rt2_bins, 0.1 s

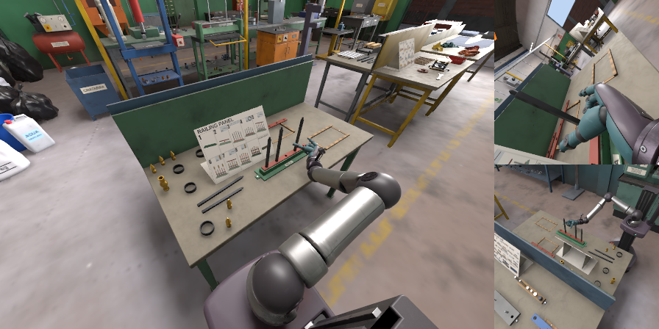R 531 -563 137, 100 2 0, 2 -99 -10, 72, tips 15 -12 123, 15 106 124, 6 44 74, -10 40 66, -22 39 60. Base. Head -31 45. Camera 11 109 753, 61 -36 -71, -52 -86 0

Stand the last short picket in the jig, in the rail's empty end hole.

0 126 131 129 126 130 127 100 128 132 129 128 123 129 128 128 128 128 128 128 128 128 128 128 128 128 128 128
